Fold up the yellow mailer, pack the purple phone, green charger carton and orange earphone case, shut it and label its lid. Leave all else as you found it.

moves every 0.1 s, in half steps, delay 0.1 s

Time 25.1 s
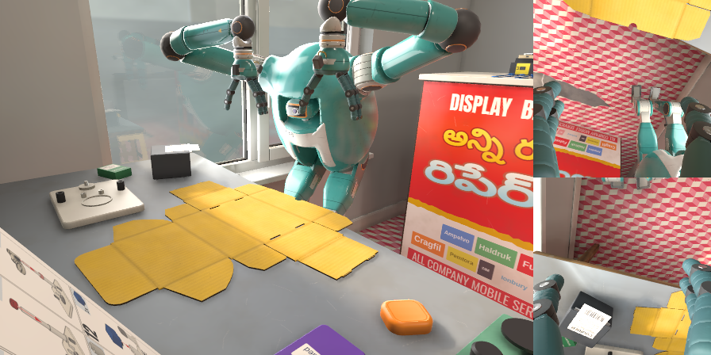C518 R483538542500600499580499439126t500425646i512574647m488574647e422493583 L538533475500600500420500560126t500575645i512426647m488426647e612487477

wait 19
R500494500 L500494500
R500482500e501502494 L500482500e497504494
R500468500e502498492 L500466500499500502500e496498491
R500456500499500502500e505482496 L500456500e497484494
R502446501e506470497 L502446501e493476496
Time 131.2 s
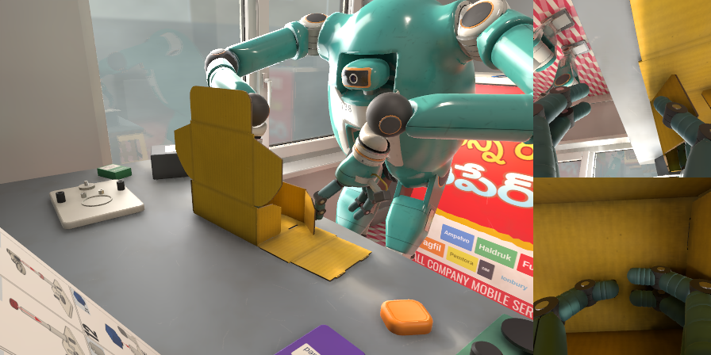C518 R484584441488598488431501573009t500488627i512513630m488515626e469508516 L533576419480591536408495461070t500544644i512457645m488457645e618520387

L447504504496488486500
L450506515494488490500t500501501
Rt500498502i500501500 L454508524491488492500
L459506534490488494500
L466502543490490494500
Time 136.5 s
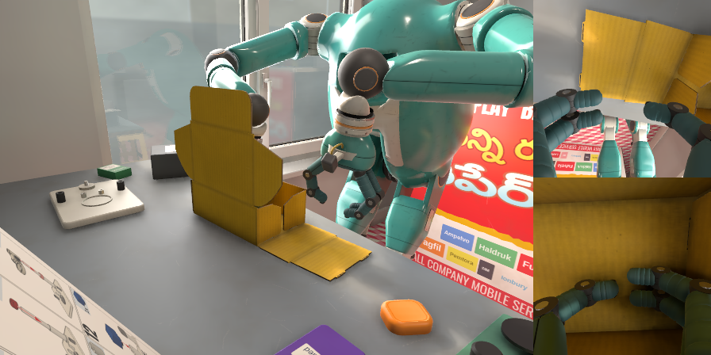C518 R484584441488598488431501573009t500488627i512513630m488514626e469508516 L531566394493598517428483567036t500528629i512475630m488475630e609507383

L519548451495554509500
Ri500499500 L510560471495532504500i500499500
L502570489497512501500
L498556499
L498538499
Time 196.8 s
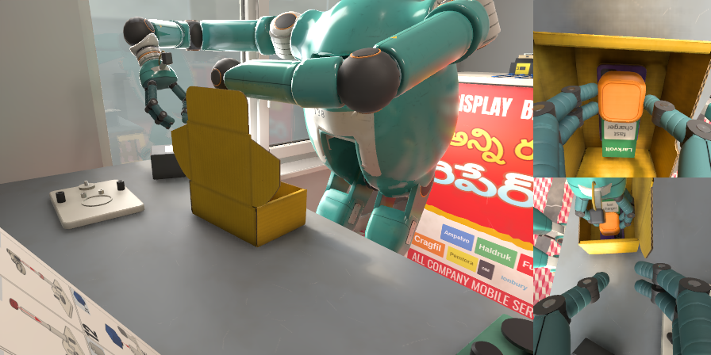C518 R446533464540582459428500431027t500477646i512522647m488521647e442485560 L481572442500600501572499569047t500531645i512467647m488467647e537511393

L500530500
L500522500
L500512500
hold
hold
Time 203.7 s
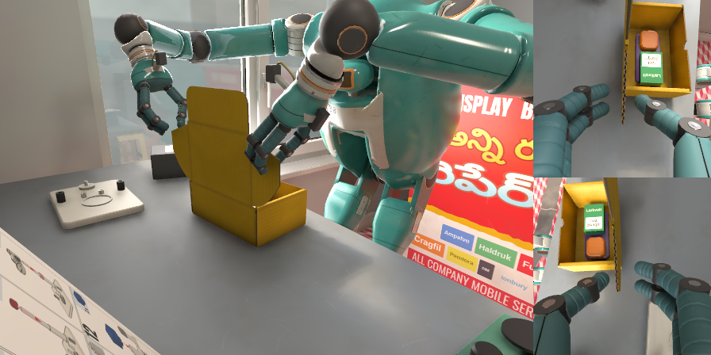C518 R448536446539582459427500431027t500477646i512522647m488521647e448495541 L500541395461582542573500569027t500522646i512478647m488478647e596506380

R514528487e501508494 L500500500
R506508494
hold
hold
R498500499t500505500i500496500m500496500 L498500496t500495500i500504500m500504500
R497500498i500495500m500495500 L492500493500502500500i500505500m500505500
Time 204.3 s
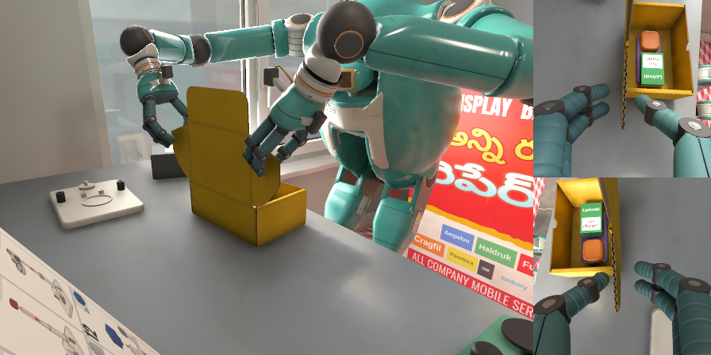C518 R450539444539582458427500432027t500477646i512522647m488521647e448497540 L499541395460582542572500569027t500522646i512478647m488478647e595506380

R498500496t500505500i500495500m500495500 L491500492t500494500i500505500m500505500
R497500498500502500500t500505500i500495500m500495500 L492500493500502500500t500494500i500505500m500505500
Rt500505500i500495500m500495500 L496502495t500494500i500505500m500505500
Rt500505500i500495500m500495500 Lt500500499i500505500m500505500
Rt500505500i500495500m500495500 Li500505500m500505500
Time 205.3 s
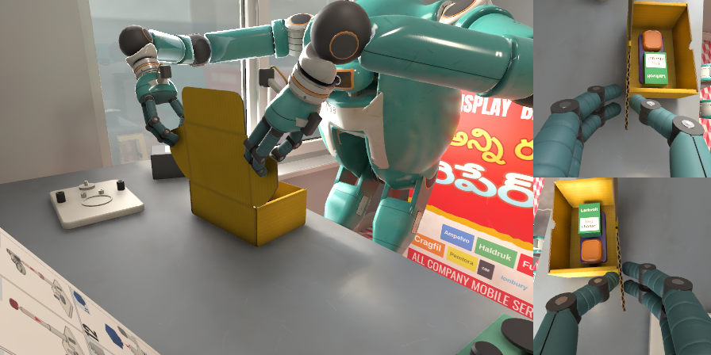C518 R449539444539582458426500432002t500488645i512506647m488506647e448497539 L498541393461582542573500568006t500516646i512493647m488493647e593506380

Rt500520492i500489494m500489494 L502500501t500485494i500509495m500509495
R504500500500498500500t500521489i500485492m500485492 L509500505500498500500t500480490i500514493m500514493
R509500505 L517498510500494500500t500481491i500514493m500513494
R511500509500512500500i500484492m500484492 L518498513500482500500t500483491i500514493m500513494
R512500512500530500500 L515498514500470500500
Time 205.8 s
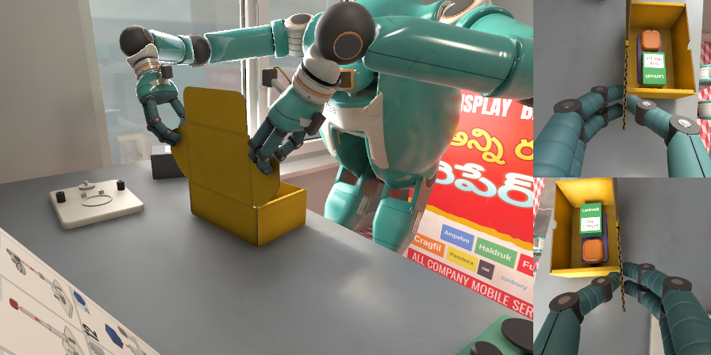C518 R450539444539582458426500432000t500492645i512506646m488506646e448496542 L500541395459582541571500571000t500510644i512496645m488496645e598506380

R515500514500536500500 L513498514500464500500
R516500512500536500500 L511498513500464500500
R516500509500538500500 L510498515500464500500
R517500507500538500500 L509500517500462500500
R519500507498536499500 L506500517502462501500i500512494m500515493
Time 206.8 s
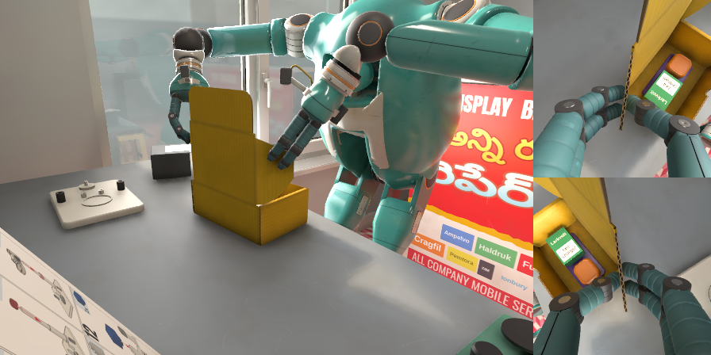C518 R458540449502582443400500496000t500492645i512506646m488507646e448491556 L505542402443582505509500600000t500510644i512496645m488495646e609505379

R521500496498536499500 L498500520500464500500
R520500493498536499500e498504476 L495500520502462501500
R520500493499536502500 L495502520502462501500
R520500493499538502500 L495502520500464500500
R521500491500538500500 L493502519501464498500
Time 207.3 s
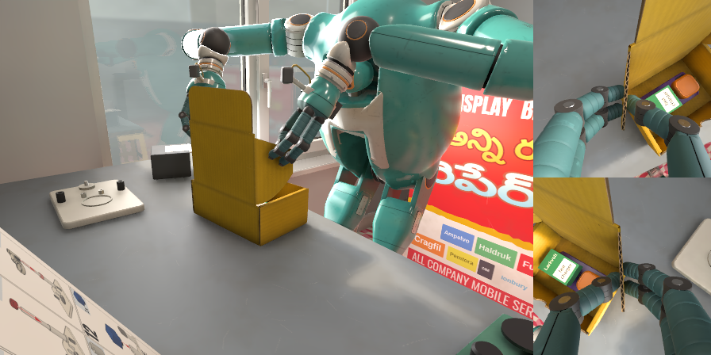C518 R462540448483582445405500530000t500492645i512507646m488507646e447493550 L505542407444582485474500597000t500510644i512496645m488496645e600509380

R519500490500536500500 L492502518501462498500
R518500489500536500500 L490502517500462500500
R518500489500536500500 L490504517500464500500
R517500487500536500500 L490504517500464500500e439504518
R517500487501536503500 L490504517501462498500e438482515
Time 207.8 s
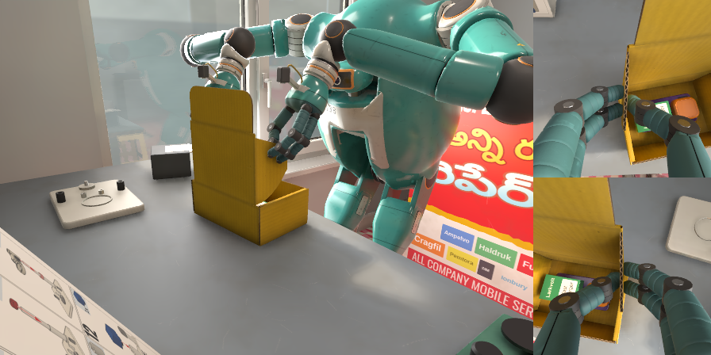C518 R466540447465582454421501561000t500492645i512507646m488506646e448498536 L503542411452582467443499582000t500510644i512496645m488496645e585512384

R515500486501536503500 L487504514501462498500e437468512
R513498486500534500500 L488504512499466497500e442464512
R509500492500522500500 L493504508499480497500e463478508
R506498494 L496502502
hold
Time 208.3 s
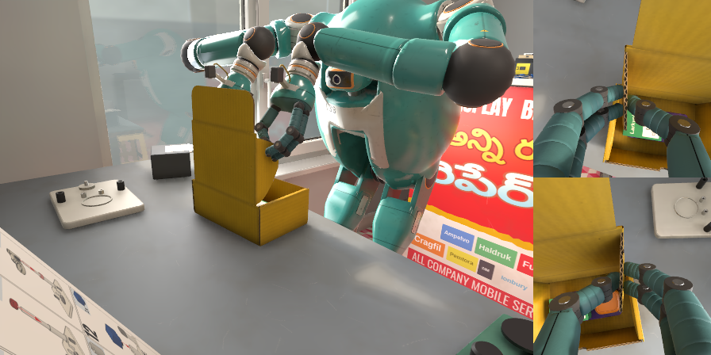C518 R468540445454582465441501581000t500492645i512507646m488506646e451500524 L501542413463582456423500564000t500510644i512495645m488496645e574506386

L499502502500500500500
Lt500484492i500514493m500514492
hold
R504500498t500518491i500486493m500488494 L501504503t500486493i500512494m500512493
R510502506t500515493i500488495m500490496 L508506509500502500500t500488495i500510495m500510495e503492495
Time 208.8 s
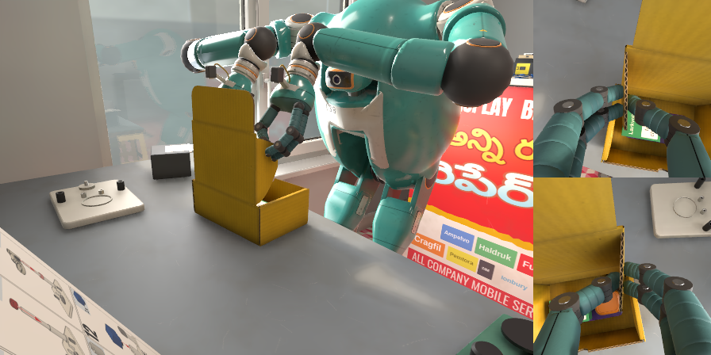C518 R469540445454582466441501581000t500492645i512507646m488506646e451500524 L501542413463582455422499563000t500510644i512496645m488496645e574506386

R519506516497496498500t500513494i500489495m500492496 L517510515502506501500t500491496i500508496m500508496e511494493
R521512519491492495500t500511495i500490496m500491496 L520516517505510507500t500492497i500507497e528506491
R521516519488488493500t500510495i500491496m500491496 L520520517506512513500t500493497m500507497
R519520518486486492500i500492497m500492496 L520524517508514514500m500506497
R519524516484484491500t500509496 L519526516508514514500t500494497i500506498
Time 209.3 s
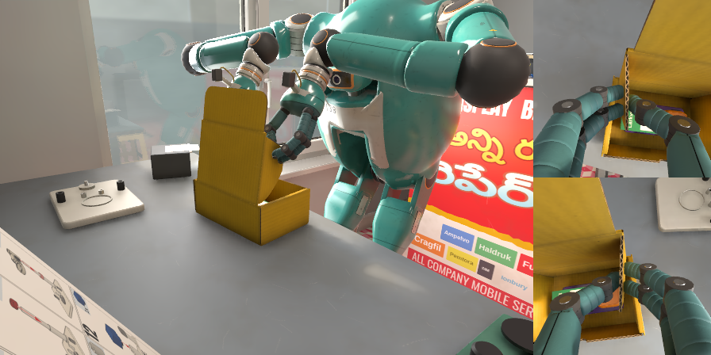C518 R473543449458580457437509577000t500492645i512508646m488507647e450504533 L506545417454579461427491568000t500511645i512495645m488496645e583508384

R517526515484484491500m500492497 L517528515508514514500
R514528515486484492500t500508496i500492497m500493497 L516530512509514512500
R514530513487486490500 L515530511509514512500t500494498i500505499m500505498
R512532512487486490500i500492498 L511530509510514510500
R510534510487486490500 L510532506510514510500
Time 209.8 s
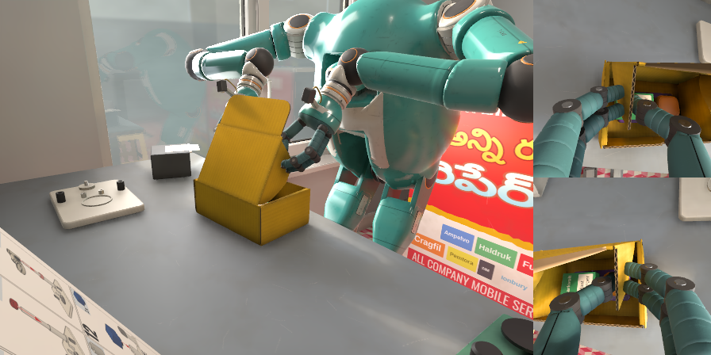C518 R477549453470575441429524566000t500492645i512509646m488507647e450509549 L510551421439575474438476575000t500512645i512495645m488496645e598513382

R509534508490488490500 L509532505508512509500
R508534507493490492500 L507532504507510508500
R505532503496492495500 L505530503504506505500
R503522502 L502520501
hold
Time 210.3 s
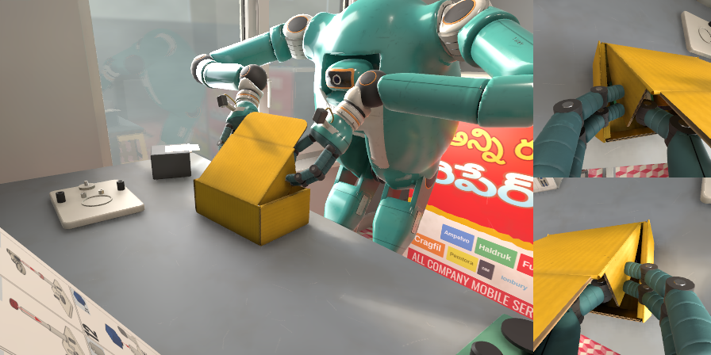C518 R479556455480571433425533558000t500491645i512509647m488507646e452512559 L513559423432571483446467578000t500513645i512495646m488496645e607516382

L498504499
R499506497
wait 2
Rt500505498i500496499m500497499
Rt500501500i500499500m500500501 Lt500493497m500504498
Rt500499500i500501500m500502500
Rt500497500i500503500m500503500
Rt500496499i500504499m500504499
Rt500492500i500508500m500509500
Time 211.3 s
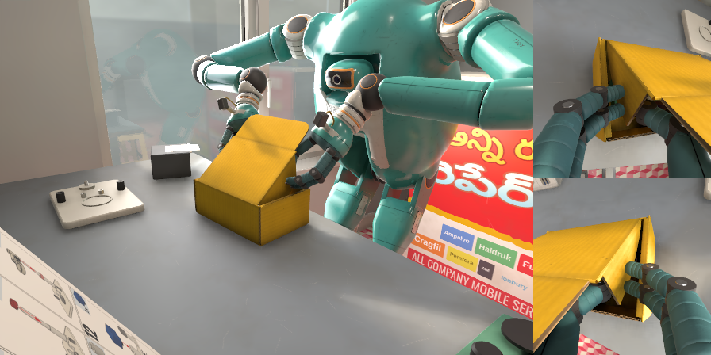C518 R479557456480571432425534557005t500489646i512512647m488510647e452512559 L513559423432571483446467578000t500512645i512495646m488496645e608516382

Rt500493500i500508500m500510500
Rt500495500m500509500
Ri500501500 Lm500503499
Ri500499500m500504500
hold
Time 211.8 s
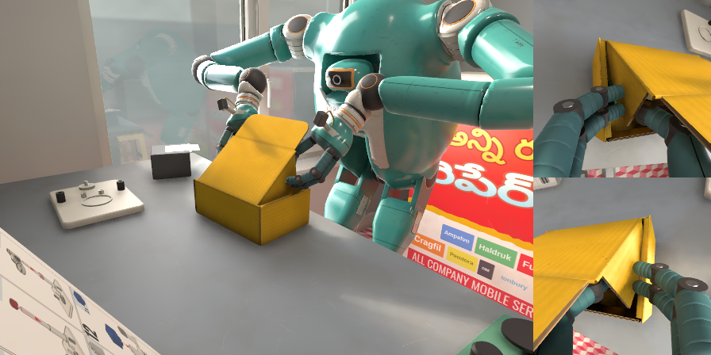C518 R479557455480571433425533557021t500481645i512519647m488519646e452512558 L513559423432571483446467578000t500512645i512495646m488496645e608516382

hold
R507500508502492489500m500502501
R518494524504478472500
R516486540508472463500i500499500m500501501e490414557
R499480546510478462500m500500501e495398553
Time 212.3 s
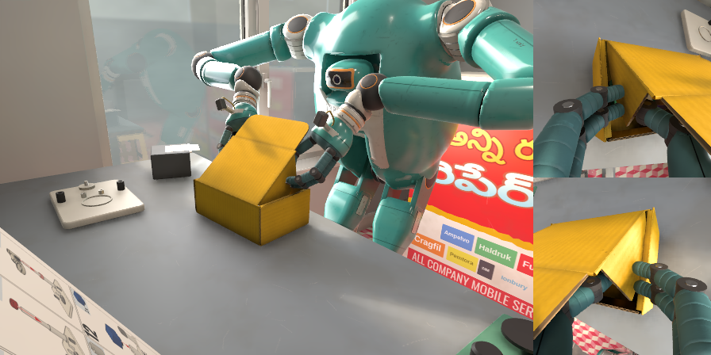C518 R482556459497574433424542550022t500481645i512519647m488521646e451502566 L513559423432571483446467578000t500512645i512495646m488496645e607516382

R482478547513488466500m500497500e502404545
R467476548515496470500
R457474549520500470500
R460466544522510471500e513472538
R473462535522526474500e512484528
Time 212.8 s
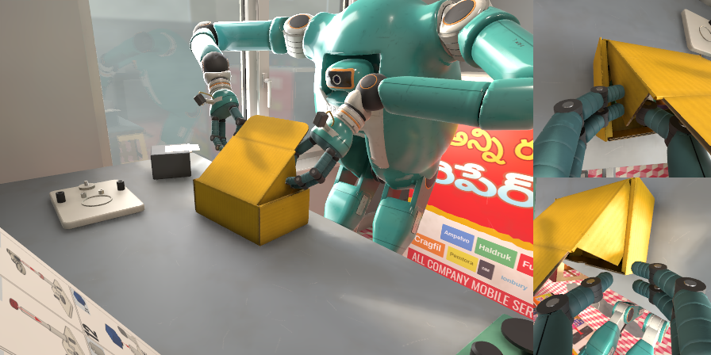C518 R475549472524579444436556552020t500481645i512518647m488519647e453483577 L513559423432571483446467578000t500512645i512495646m488496646e607516382

R484460528526540476500
R488454521526546478500
R490454522526546478500
R490452522526546478500
R490462517521536484500
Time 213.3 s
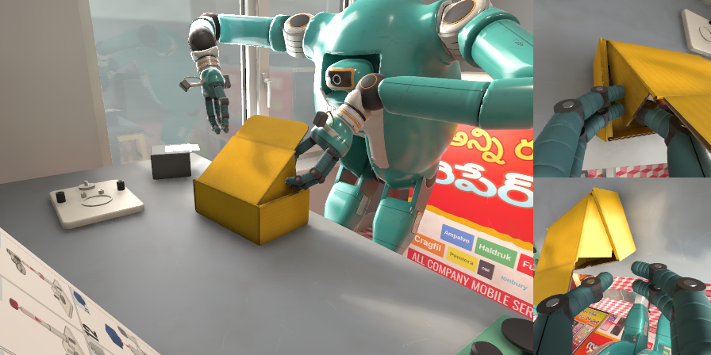C518 R471537480523586454475551582020t500481645i512518647m488519647e455476580 L513559423432571483446467578000t500512645i512495646m488496646e607516382

R495482509509518492500
hold
hold
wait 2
R498502499
hold
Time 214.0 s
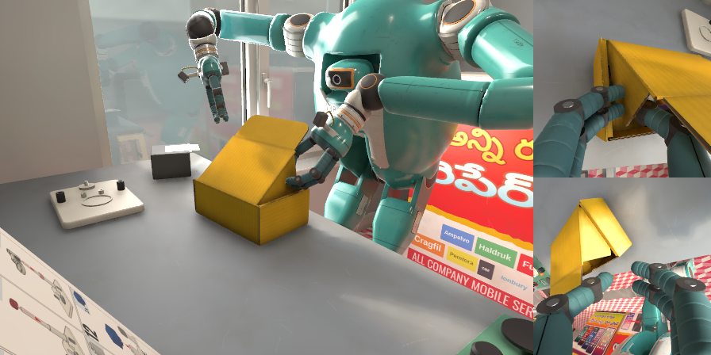C518 R470534481523587457489547588020t500481645i512518647m488519647e455474581 L513559423432571483446467578000t500512645i512495646m488496646e607516382

hold
hold
R503490483507522495500t500492500i500508500m500507500
R505478468516546488500t500484500i500516500m500515500
R507472460517554487500t500477500i500523500m500523500
R506474462517552487500t500482500i500518500
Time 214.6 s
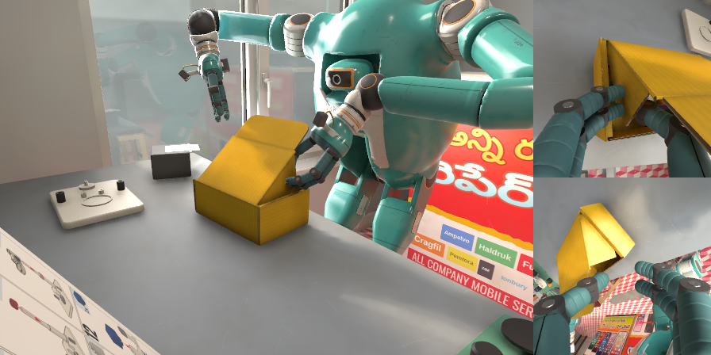C518 R471531477519589459511540591041t500470646i512528647m488528647e452475574 L513559423432571483446467578000t500512645i512495646m488496646e607516382

R508474463517554487500e483492446
R508474463517554487500
R508476463517554487500
R511480460515552486500
R521484452512542488500
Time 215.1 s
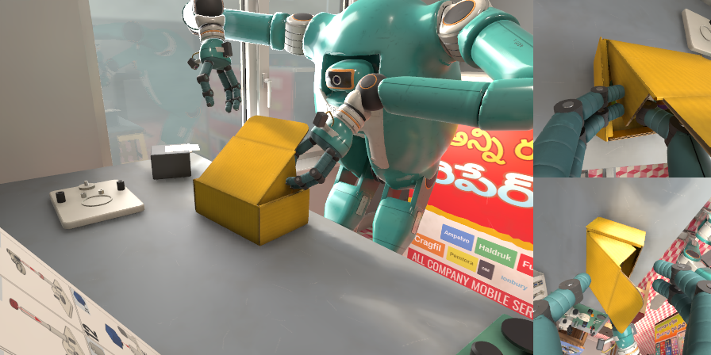C518 R473524467512593465559521578069t500456646i512542647m488542647e448474558 L513559423432572483446467578000t500512645i512495646m488496646e607516382

R532488440508528493500
R547498430504514498500 L500502500502502501500t500492496i500504498
R559510426e504502405
R565522432
R560528445
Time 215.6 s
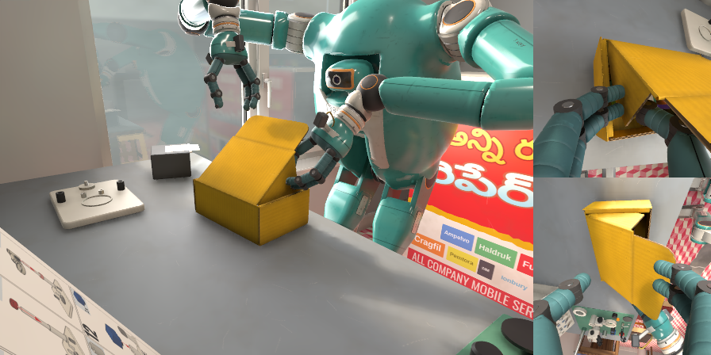C518 R486523449511594468573514567069t500456646i512542647m488542647e449475533 L513559423432571484447467578000t500512645i512495645m488496646e608516382

R537522468 L499502502
R510506490
hold
hold
R500500500 L499500502500500500500
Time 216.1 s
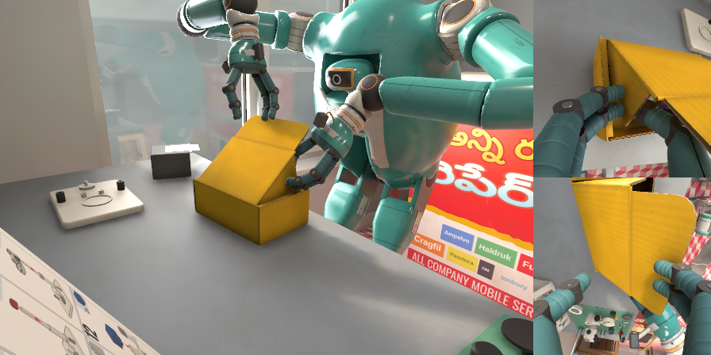C518 R492527443511594468573514567069t500456646i512542647m488542647e450476527 L513559423432571484447467578000t500512645i512495645m488496646e608516382

hold
hold
R491498492t500496500i500504500m500504500 Lt500494498i500503500m500503499
R485500486t500488500i500513500m500513500 Lt500498500i500501500m500501500
R493506492t500483500i500520500m500520500 L498502499t500501500i500499500m500499500
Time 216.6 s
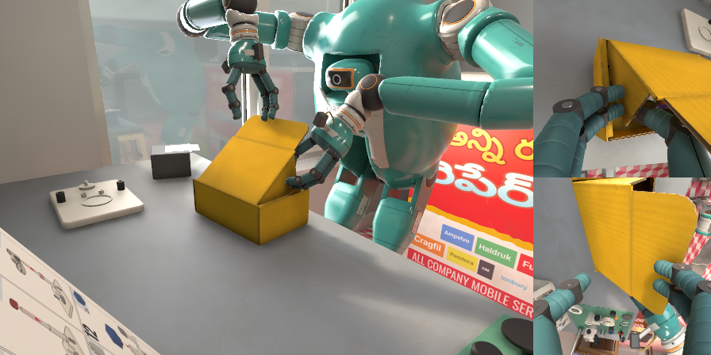C518 R491527442511594468573514567074t500454646i512545647m488545647e450477526 L513559423432571484447467578000t500512645i512495646m488495646e608516382

R502512501t500484500 L502500501503502499500t500502500i500498500m500498500
R501510503 L517496510516516496500t500503500i500497500m500496500
R497504498t500495500i500506499 L534488517532532493500t500504500i500496500m500496500
R496500495i500504499 L545480506538530490500t500505500i500490500m500489500
R498500496t500500499 L549476487539522485500t500503500m500488500e561386487
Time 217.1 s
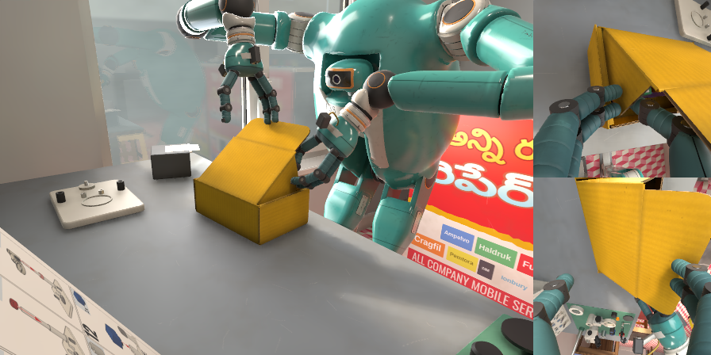C518 R490528441512594468573514567110t500436646i512563647m488563647e450478526 L518558426434575506457456579009t500517645i512491646m488490646e619503379

R497500498i500502499 L546478464536512482500i500493501m500492500e551392495
R495498497 L538482446530504480500m500497500e542420504
R496498495 L533488443528496479500e531452506
R498500496t500500501 L520496458534484478500m500501500
R496500495i500499500 L505504471539472476500
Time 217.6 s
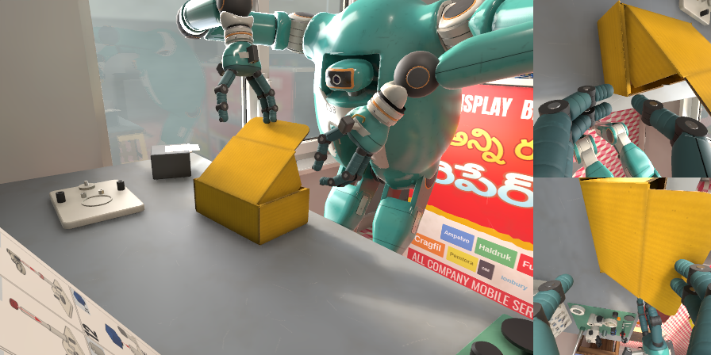C518 R489528440512594468573514567110t500436645i512565646m488563647e450478526 L529553415448579532451441564020t500519645i512482647m488481646e629485380

R493498496 L496508475541468477500
R495500497 L491514476541466477500
L488516477539466476500
R502504501i500499501 L488518481539466476500
R513520510501500503500 L485520486539466476500
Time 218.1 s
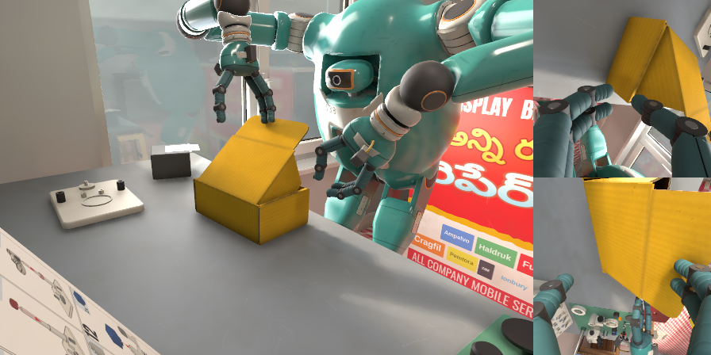C518 R488528440512594468573514567110t500436646i512564646m488563647e450478525 L527556408452575546424439521019t500519645i512482647m488482646e625490379

R523538520 L483522490539466476500
R524546523501502503500 L482522494538466478500
R521548519 L482524499538466478500
R519550518e501518503 L478526501539464476500
R519550516 L477524503539466476500
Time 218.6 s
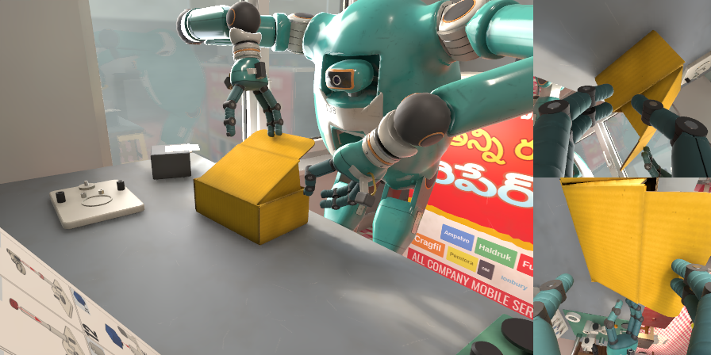C518 R494539444509595469573515567109t500436646i512561647m488563647e449483526 L522562407451566557413458473019t500519645i512482647m488482646e620498379

R515552514i500502500 L477524503538466478500
R514556513501500503500i500503499 L480528502538466478500
R510554510 L478524501538466478500
R508548507 L482520503534470481500
R502530504 L489514503520482489500
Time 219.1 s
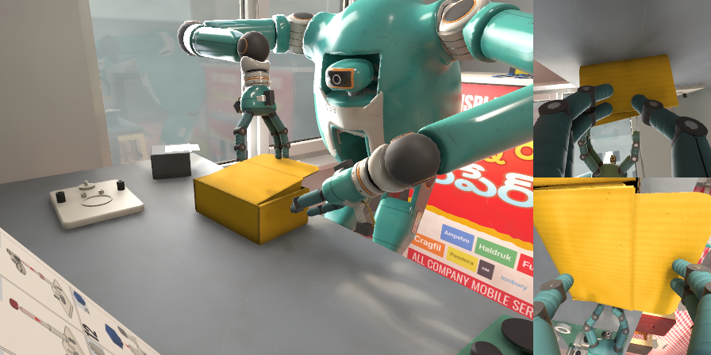C518 R497553448508595469573515567110t500436646i512563647m488563647e450491526 L516568408444555562423494437019t500519645i512482647m488482646e615506380

hold
L498500499500498500500
Ri500501500
hold
Lt500501500i500499500m500499500
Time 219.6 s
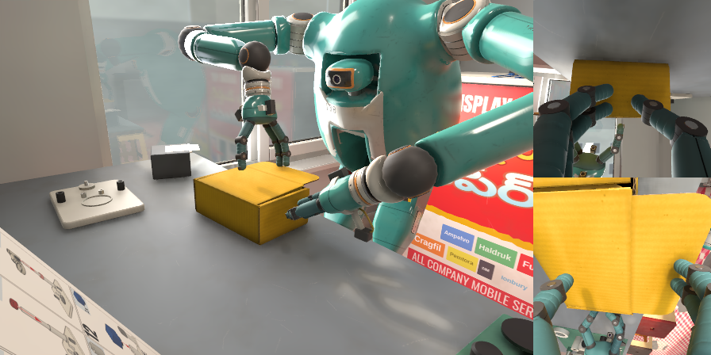C518 R497556448508595469573515567110t500436646i512564646m488563647e450492526 L515570408442553562427500432019t500519645i512482647m488482646e615507380

Lt500515503i500485503m500485503
Lt500546501i500457502m500456502
Lt500567489i500431490m500440495
Ri500499500 Lt500564478i500441485m500441485
Lt500541479i500456480m500456481
Li500477486m500473484
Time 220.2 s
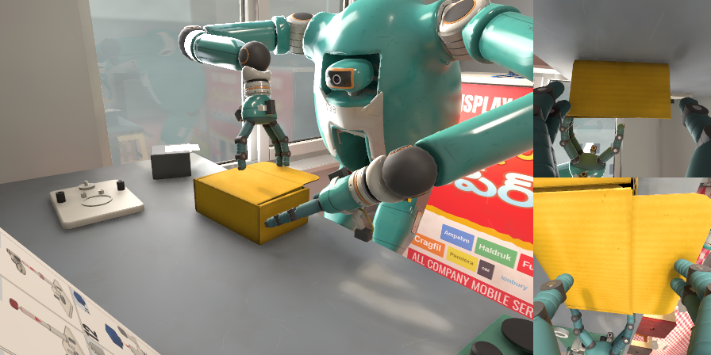C518 R497555448508595469573515567110t500436646i512564646m488563647e450492526 L515570408443553562426500432126t500590635i512414640m488417641e615507380

Lt500508493i500489491
Ri500499500 Lt500505495
hold
L498502503t500496504i500505503m500505503
L487510514t500495504i500506503
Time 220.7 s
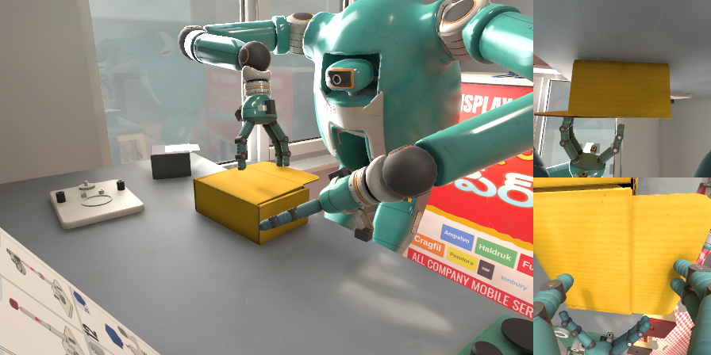C518 R497555448508595469573515567110t500436646i512563646m488563647e450492526 L515570408442553562426500432126t500602626i512399630m488398629e615507380

L477520524t500495504i500505503
L472524528t500496503m500504502
Ri500499501 L474524529t500495503i500502501m500501500
L474524529t500498501i500501500m500502500
L476522525t500497502i500503502m500501501
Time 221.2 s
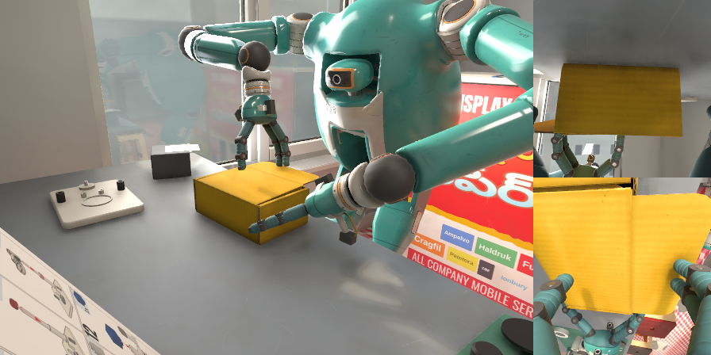C518 R497555448508595469573515567110t500436646i512563647m488563647e450492526 L509575415443553562426500432126t500594632i512406634m488405633e608512381

L486512515t500501500i500499500m500501501
hold
Ri500499500 L500500500
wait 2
Lt500499500i500500499m500499499
Lt500491507i500508505m500508505
Lt500489509i500512508m500511508
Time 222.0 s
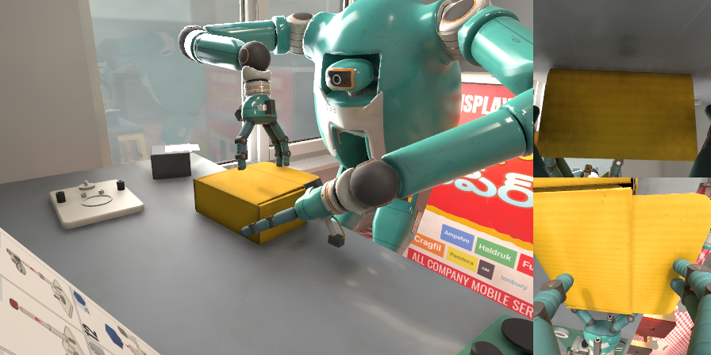C518 R497555448508595469573515567110t500436646i512563647m488563647e450492526 L506577417442553562426500432126t500594632i512406634m488406634e607514382

Lt500489508i500512508m500511507
Lt500487508i500512508m500506504
Lt500487505i500512506m500500499
Lt500501499i500512504
Lt500499500i500503501m500507503
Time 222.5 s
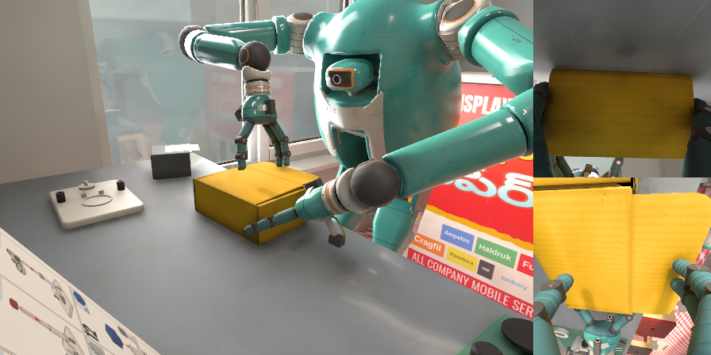C518 R497555448508595469573515567110t500436646i512563647m488563647e450492526 L506577417442553562427500432126t500579642i512420643m488413639e607514382

Lt500497501i500503501m500507504
Lt500493504i500501501m500507504
Li500503502
Lt500494503i500504502
Ri500501500 Li500505502
Lt500493503m500505503
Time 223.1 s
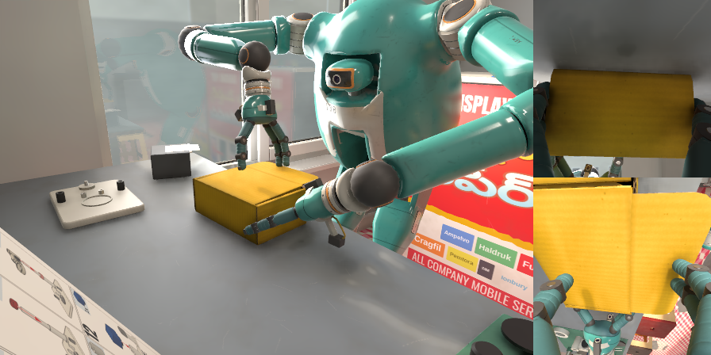C518 R497555448508595469573515567110t500436646i512562647m488563647e450492526 L506577417442553562427500432126t500580642i512421644m488417641e607514382

R507506492506500506500 Lt500493503i500505502m500506503
R516514481515504514500i500501499
R519522476519506516500 Lt500491504i500506503m500507504
R516526481514506515500
R508526491503504518500i500499500e518502457 Lt500489504i500508503m500508504
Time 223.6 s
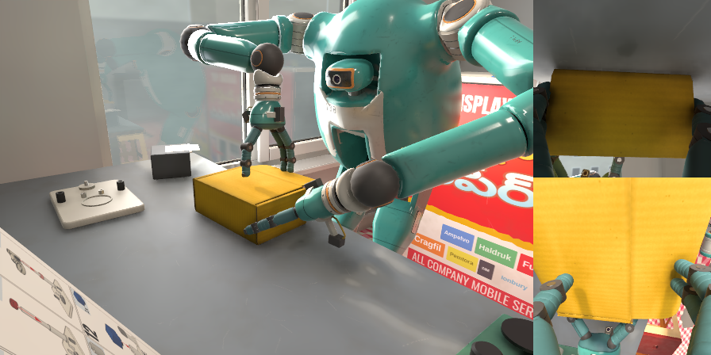C518 R501560444498598481574515566111t500436646i512565646m488563647e455492512 L506577417443553562426500432126t500579643i512422644m488417641e607514382

R500526496488502521500e509504480 Lt500488505i500510504m500511505
R496524495479500525500i500498501 Lt500487505i500510504
R491520492476500525500i500497502 Lt500486506i500511504m500512505
R492516493480500518500
Lt500484506i500511504
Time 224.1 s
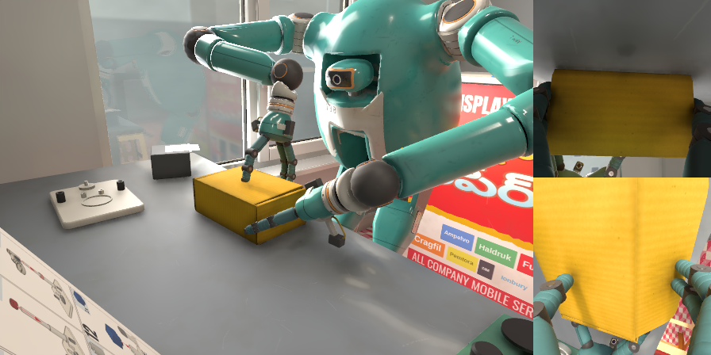C518 R499564442479592468569537562111t500436646i512565646m488564646e457495509 L506577417443553562426500432126t500579643i512423644m488419642e607514381

R502508504493500508500i500496501
R510510510488500512500m500499500
R519512516485500514500
R519510518486500513500i500496502
R521508519490500510500
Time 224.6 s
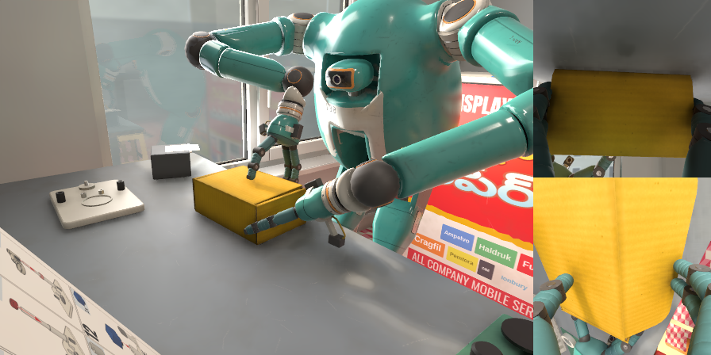C518 R503566445472587460565548559109t500436646i512562647m488563646e458498507 L506577417442553562426500432126t500579643i512423644m488419642e607514381

R518504520493500508500
R514502515494500506500e506506490
Ri500501499
Ri500503499
hold
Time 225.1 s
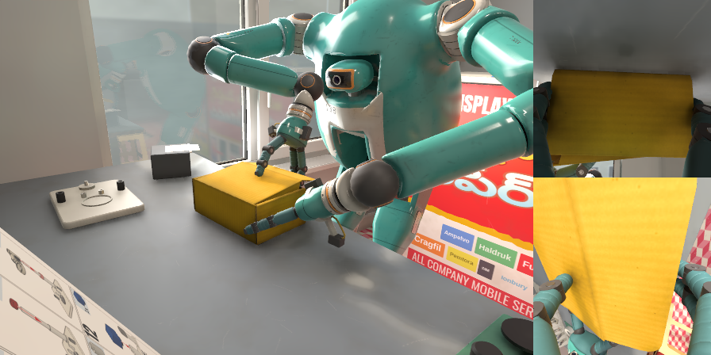C518 R506566448468585457563553557109t500435646i512561647m488563646e460500505 L506577417442553562427500432126t500579643i512423644m488419642e607514381

Rt500501499
R497492501507500492500
R492482502517500482500
R486478496521500480500
R484482488517500482500
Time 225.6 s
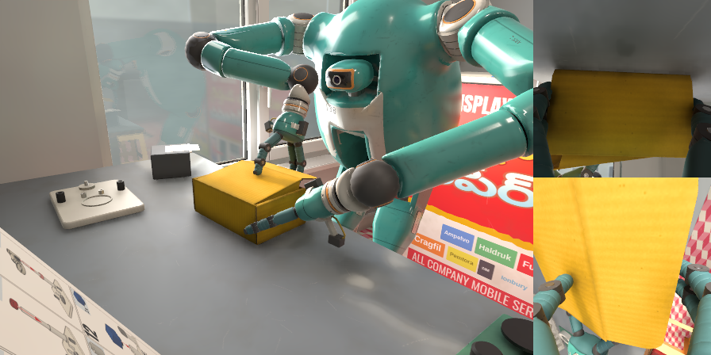C518 R504563448477591466568540561109t500436645i512563647m488563646e457496508 L506577417442553562427500432126t500579643i512423644m488419642e607514381

R484486484505500491500t500500501
R482488483493500505500
R482488483492500509500
R481486482498500503500
R484488484501500498500
